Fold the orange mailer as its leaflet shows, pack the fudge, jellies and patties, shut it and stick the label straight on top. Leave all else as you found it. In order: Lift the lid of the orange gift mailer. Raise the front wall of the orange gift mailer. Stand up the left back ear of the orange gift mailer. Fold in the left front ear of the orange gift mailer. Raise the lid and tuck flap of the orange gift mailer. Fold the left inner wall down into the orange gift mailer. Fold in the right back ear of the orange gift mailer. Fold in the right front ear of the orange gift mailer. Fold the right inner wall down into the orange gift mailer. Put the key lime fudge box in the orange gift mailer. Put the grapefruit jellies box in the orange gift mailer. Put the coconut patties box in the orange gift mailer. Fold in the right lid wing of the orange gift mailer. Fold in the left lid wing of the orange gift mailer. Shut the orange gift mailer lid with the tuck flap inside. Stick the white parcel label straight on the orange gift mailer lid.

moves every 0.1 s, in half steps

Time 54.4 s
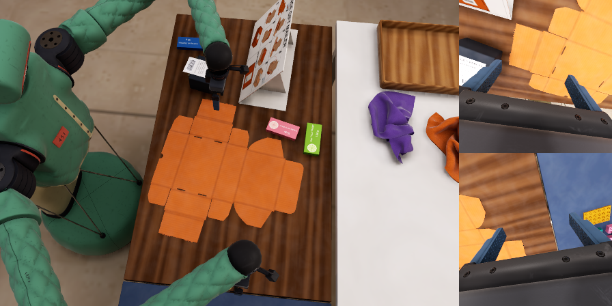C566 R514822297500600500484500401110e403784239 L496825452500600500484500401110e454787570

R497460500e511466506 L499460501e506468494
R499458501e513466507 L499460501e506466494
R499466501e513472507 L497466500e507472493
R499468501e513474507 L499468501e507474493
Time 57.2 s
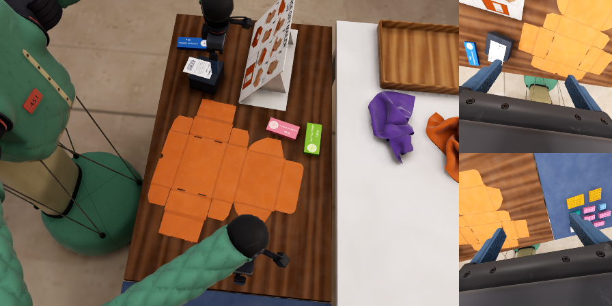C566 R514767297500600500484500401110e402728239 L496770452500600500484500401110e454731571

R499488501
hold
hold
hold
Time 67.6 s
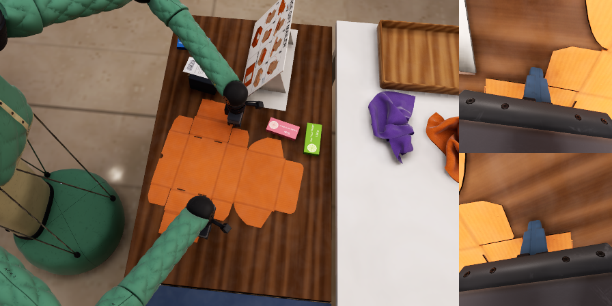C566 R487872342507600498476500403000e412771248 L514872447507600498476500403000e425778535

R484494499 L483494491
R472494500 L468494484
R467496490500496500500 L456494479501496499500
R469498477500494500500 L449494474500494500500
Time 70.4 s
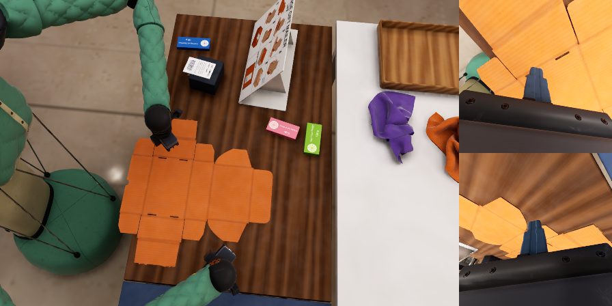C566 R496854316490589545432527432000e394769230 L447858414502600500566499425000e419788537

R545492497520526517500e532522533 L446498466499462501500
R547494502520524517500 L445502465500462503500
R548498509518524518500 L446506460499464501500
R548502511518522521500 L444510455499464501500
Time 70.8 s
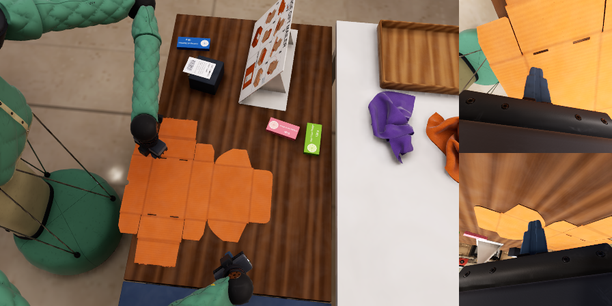C566 R506854317488579559417525450000e399773236 L436859406500600500584500446000e419796531

R547506518518520524500 L445514450500464500500e511542452
R548512523518518527500 L442516445500464500500
R548516528517516528500 L442516445500464500500
R547516533517514528500 L442518445500464500500
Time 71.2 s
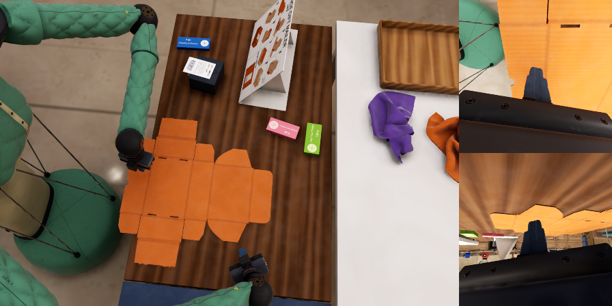C566 R517857321481567571408512464000e409781248 L424863394500600501596500471000e421806521

R547518535517514528500 L441518443500462500500
R544516533515514527500 L445516448499464501500
R524508521508508517500 L466508469499478499500
L484502490
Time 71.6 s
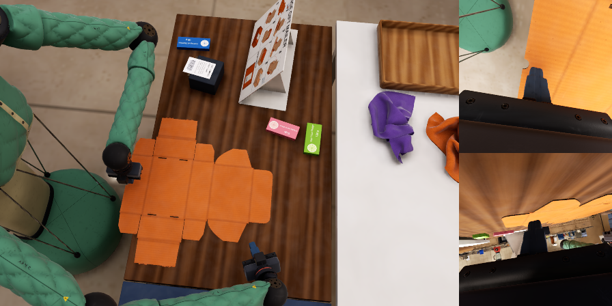C566 R525860326476557579404500471000e418787265 L415866385500600500600500491000e420816510

hold
R496496501
R499498501
hold
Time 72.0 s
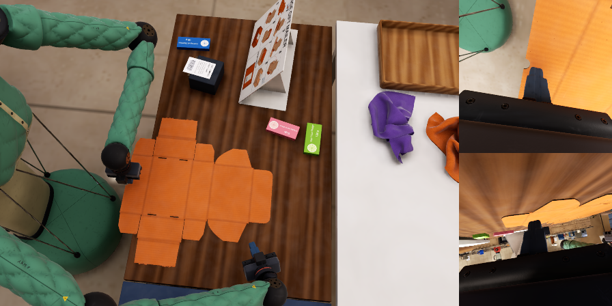C566 R525860326476557579404500471000e418787265 L415866385500600500600500491000e420817510

L500500503
L500500506
hold
hold
L499498501
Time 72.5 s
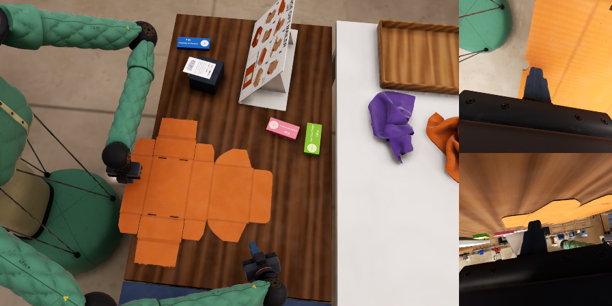C566 R525860326476557579404500471000e418787265 L415866385500600500600500491000e420817510

hold
L499504501
R499496501 L500520500
R499494501 L500532497
L499526499
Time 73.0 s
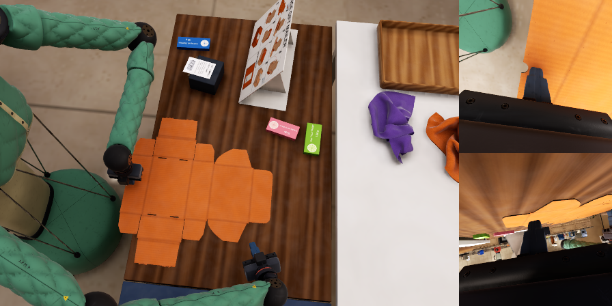C566 R525860326476557579404500471000e418787265 L415870385500600500600500491000e419818510

L499514501
L499512501
L499514501
hold
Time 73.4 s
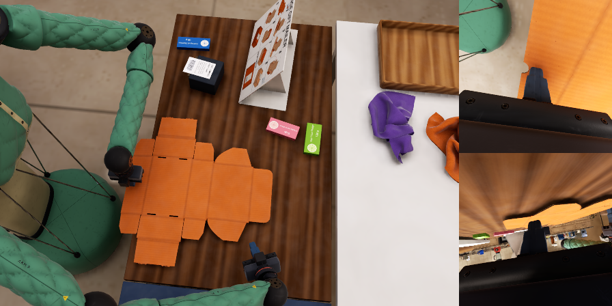C566 R525860326476557579404500471000e418787265 L415873385501600500600499491000e418819510

hold
hold
hold
hold
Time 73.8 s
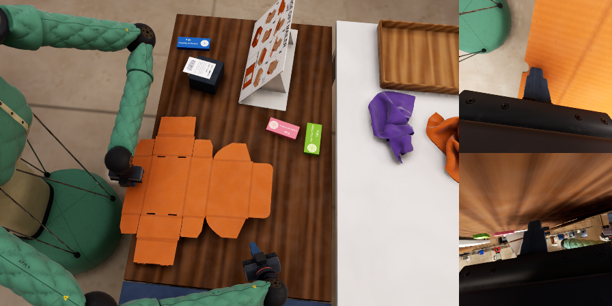C566 R525860326476557579404500471000e418787265 L415874385501600500600499491000e418819510

hold
R497494503
hold
hold
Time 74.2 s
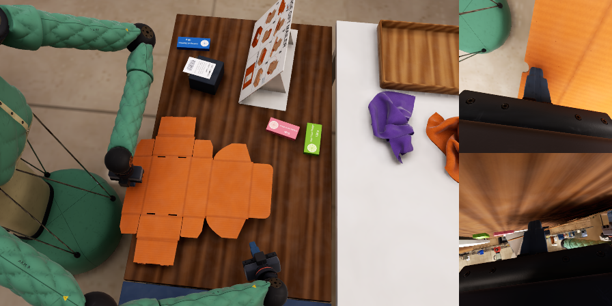C566 R525860326476557579404500471000e418787265 L415874385501600500600499491000e418819510

hold
R498518538500488500500
R498538572500474500500
R493540592500474500500
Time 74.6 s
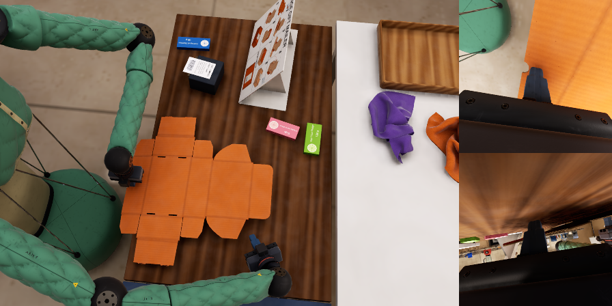C566 R525865336467557576408500460000e423789275 L415873385501600500600499491000e418819510

R484526583499482499500
R474512573
R470500566 L499496501
R472492551500500500500e504504513 L503472506
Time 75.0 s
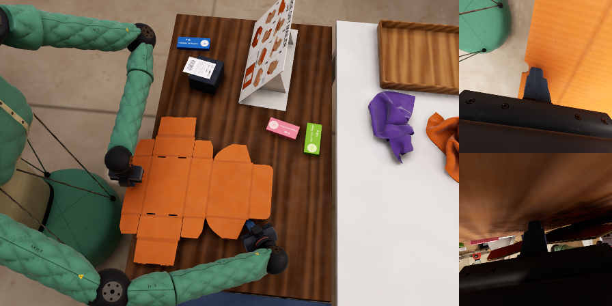C566 R520868351464557573410500456000e424792280 L415873385500600500600500490000e418819510

R474488545 L510448513499500501512
R484488527 L527446533493500501500
L541456555484500501528
L554474574477500503500
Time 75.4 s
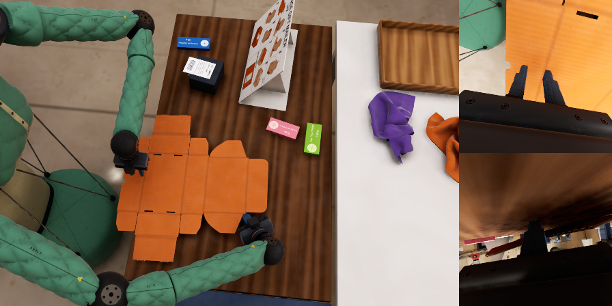C566 R518867356463557573411500455000e424791278 L422863393499600492600500491028e417812520

L559486585475500503517
L559494585472500503500
L563494586472500503516
L562492585472500503500
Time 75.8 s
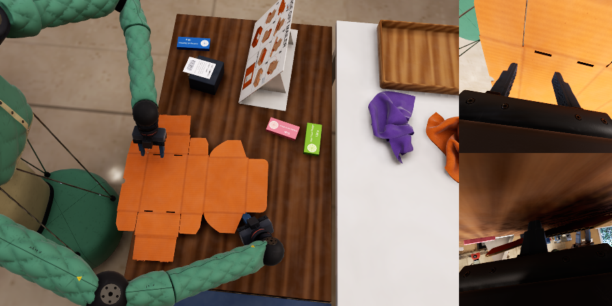C566 R518867356463557573411500455000e423791278 L436862412497596472600500490061e403801544

L562492585472500503517
L561494584473500501500
L561498581473500501506
L554518582479500501500
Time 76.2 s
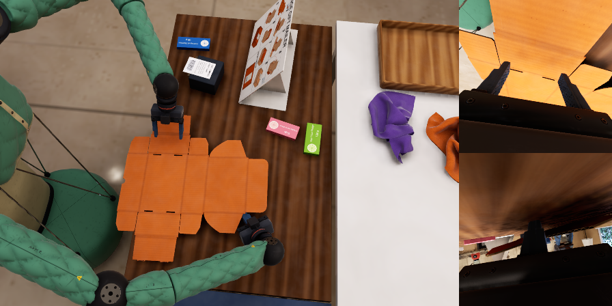C566 R518867356463557573411500455000e424791278 L449862430495589454600500490084e389791561

L542538574487500501500
L523538542
L507528516
L499518499
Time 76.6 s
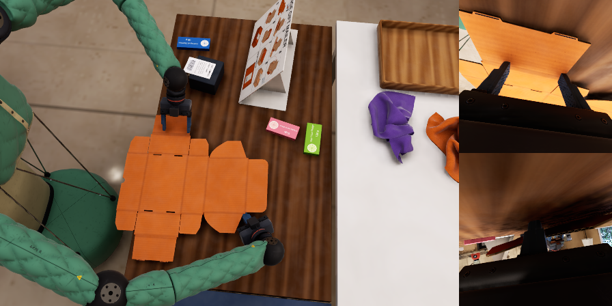C566 R518867356463557573411500455000e424791278 L453869438495587450600500490084e384789565

L497514497e511508492
L497510497
L496510499500500500500
hold
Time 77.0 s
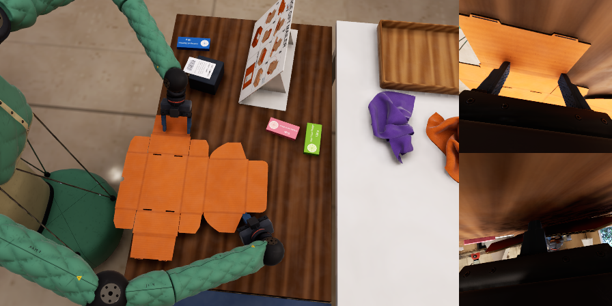C566 R518867356463557573411500455000e424791278 L453870438495586450600500490084e384789564

hold
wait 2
R499496499
R500498497
hold
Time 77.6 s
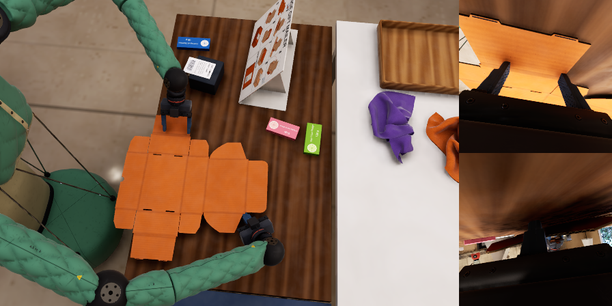C566 R518867355463557573411500455000e424792279 L453870438495586450600500490084e384789564

hold
hold
R487476510500498500500
R476456518
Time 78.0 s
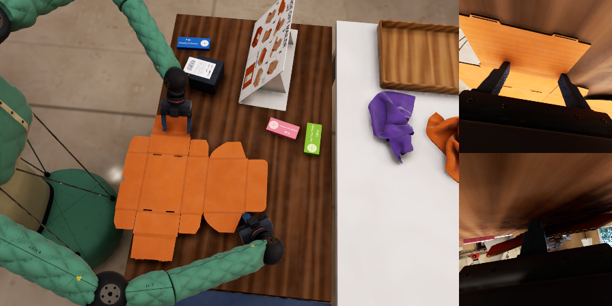C566 R517864357463557573411500455000e424791278 L453870438495586450600500490084e384789564

R470436521500496500500
R466428517
R458418517 L497510497
R449412514e483466452
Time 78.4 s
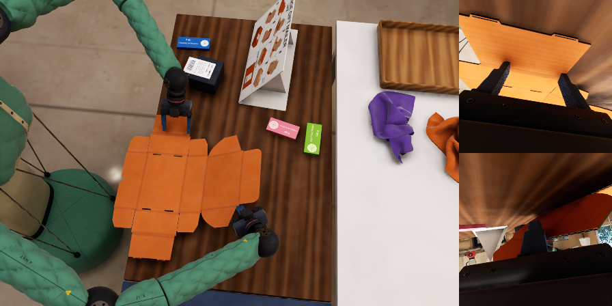C566 R510849359462558572411500453000e421785267 L453870438494586450599500489084e384789564

R439410513e482460448
R432412508e473468445
R425416507e470470445
R421426505
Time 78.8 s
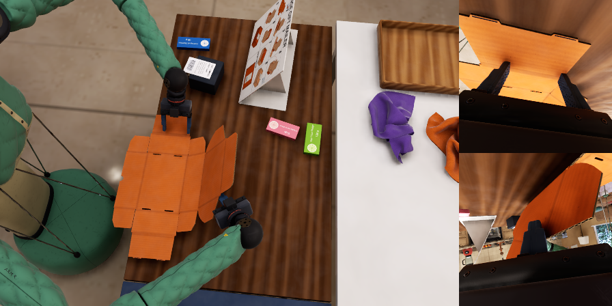C566 R496831361462558572411500454000e414776253 L453870438494586450599500489084e384789564

R412434505
R405446504
R401458505
R397466507e459488456
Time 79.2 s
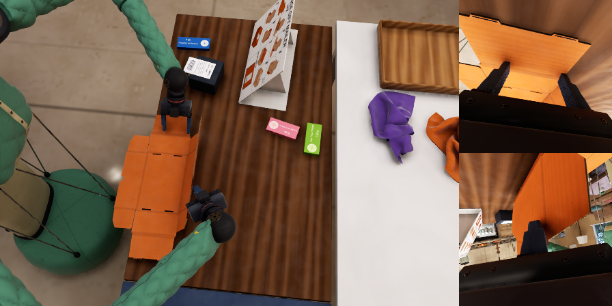C566 R475821362462558572411500454000e404772240 L453870438494586450599500489084e384789564

R395478505
R395488505
R391500507
R394510507e460502469
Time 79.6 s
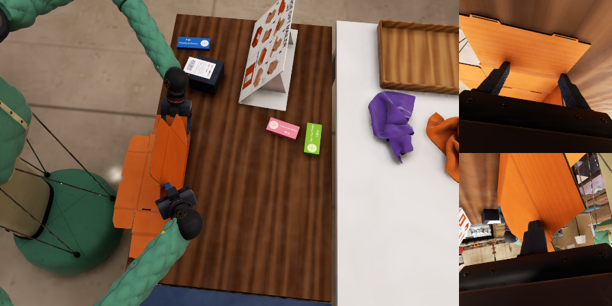C566 R453820364462558572411500454000e394770230 L453870438494586450599500489084e384789564

R400522507
R400530507
R404542508
R405556507
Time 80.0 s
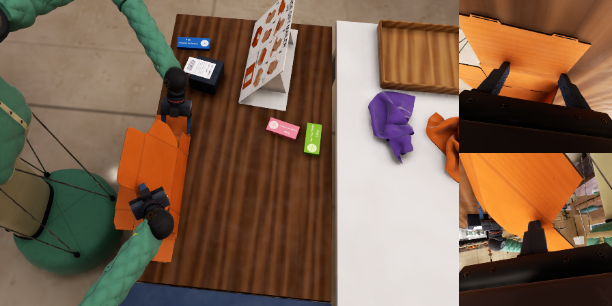C566 R432828365462558572411500454000e384772224 L453870438494586450599500489084e384789564

R417564507e473524490
R428566504
R455544503
R483514500
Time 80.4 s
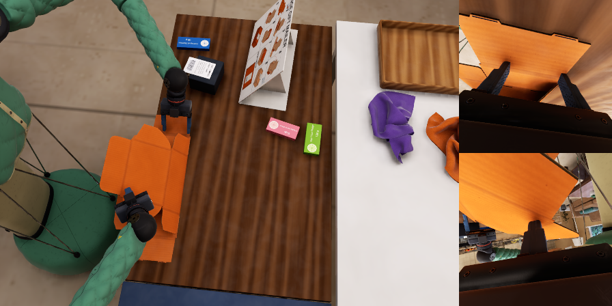C566 R420839366462557573411500454000e378777221 L453870438494587450599500489084e384789564

R497498500
hold
hold
R504492499
R531464497
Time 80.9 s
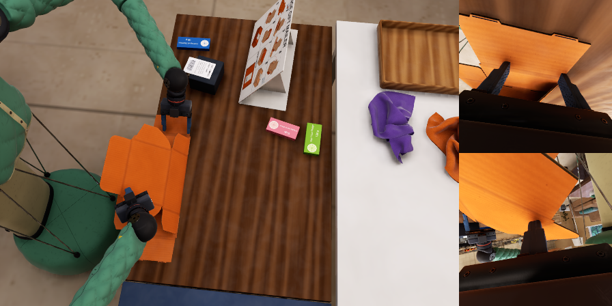C566 R421838366462557572412500453000e379777221 L453870438494587450599500489084e384789564

R564436493
R586428493
R592436493e547478524
R599446492e552480530
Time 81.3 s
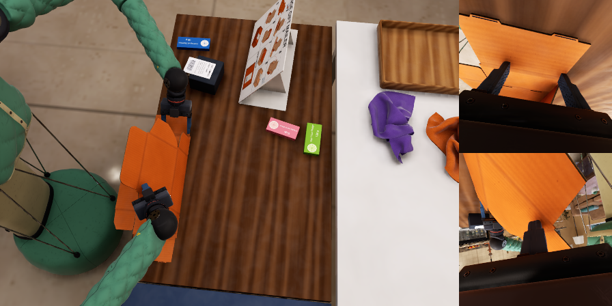C566 R440824365462557572412500453000e385772224 L453870438494587450599500489084e384789564

R603458490e554486534
R606470488
R606478485
R608488480
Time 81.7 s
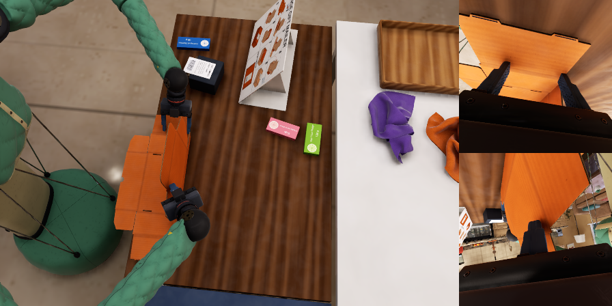C566 R463818362461557572412500453000e395770231 L453870438494586450599500489084e384789564

R608500478e554504548
R605508475e552504550
R599512469e548506548
R585504449
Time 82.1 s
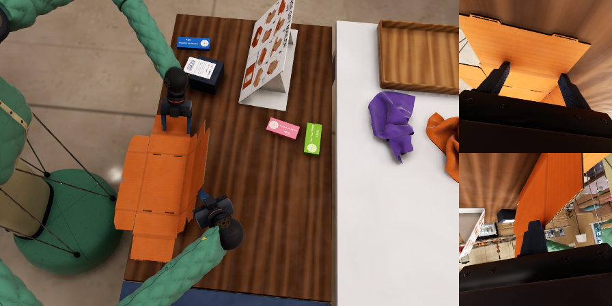C566 R485820356461557572412499453000e405770241 L453870438494586450599500489084e384789564

R560496435497500494500
R493496445494498483500
R422500467492496475500 L496504496501498499486
R390502477489494469500e427478429 L483474497503498497500
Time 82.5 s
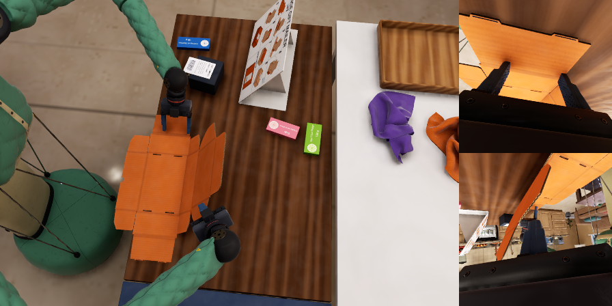C566 R481820346468565569413509451000e400768235 L453870438495587450599500490084e384789564

R388502481489494466500e427476435 L470444493506500497481
R388508490487490467500e436478448 L480446472508510494500
R393518500485488470500 L496474448514522492497
R400534512482484473500 L507492434517528492500
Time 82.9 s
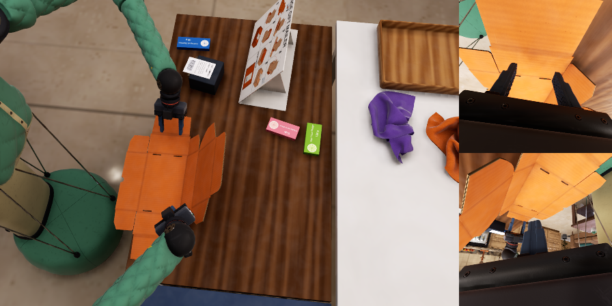C566 R458823345480578560421524443000e385762221 L450862431494590458598496479062e388788563

R411544524480480474500 L510496434520528492496
R415548531479478476500 L509496435518526490500
R415546534479478476500 L506496435518528490496
R416544532479478476500e520502514 L503498438517528492500
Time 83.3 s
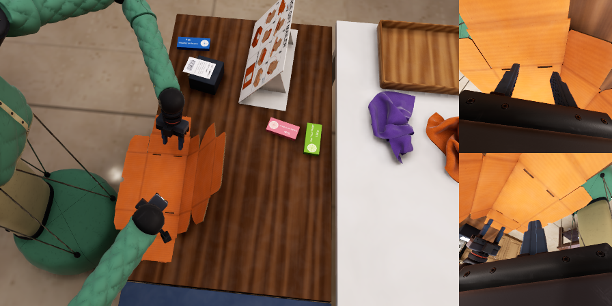C566 R440834352487589544436527428000e383763220 L452862417493596472591495459054e403794549

R416544532477478477500 L506498438514528494500
R418544534477480477500 L507508448510530499500
R419546535479480476500 L507518456506532503496
R419546535477478474500 L506526463501534507500
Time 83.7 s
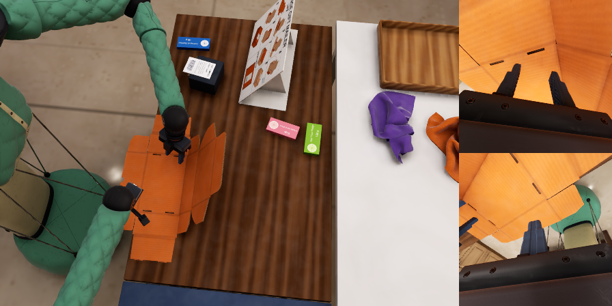C566 R423844358498596528453524415000e387765224 L454864406487597480579498439050e414798536

R418546537476478476500 L504526467499530507500
R418546537476478476500e551540548 L501524482499518504500
R421546537479478476500e551546557 L499520496
R431548535479480476500e552552564 L499516501500502500500
